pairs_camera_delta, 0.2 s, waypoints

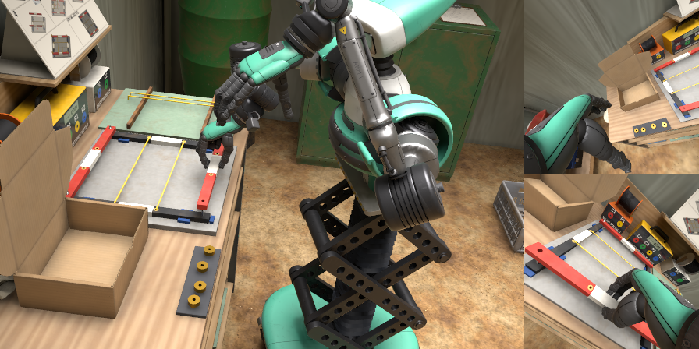R -120 -29 1419, -10 83 55, -99 -10 -2, 21, tips 15 31 125, 21 67 127, 2 66 128, -10 40 66, -21 39 60. L -12 -105 945, -9 83 55, 98 -2 20, 96, tips 15 12 123, 21 -106 124, 4 -106 125, -13 -107 122, -28 -104 102. Base. Camera 1701, 9 -83 -55

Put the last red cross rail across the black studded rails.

R: position x=+0 y=+3 z=+2 rotation rx=+0.1 ry=-0.5 rz=+0.2 grip=-15 thumb thumb_x=+0 thumb_y=+6 thumb_z=-1 index index_x=+0 index_y=-4 index_z=-1 middle middle_x=+0 middle_y=-3 middle_z=-1 ring ring_x=+0 ring_y=+0 ring_z=+0 little little_x=-1 little_y=+0 little_z=+0 | L: position x=+0 y=+0 z=+0 | base forward=+0 left=+0 turn_left=+0.0
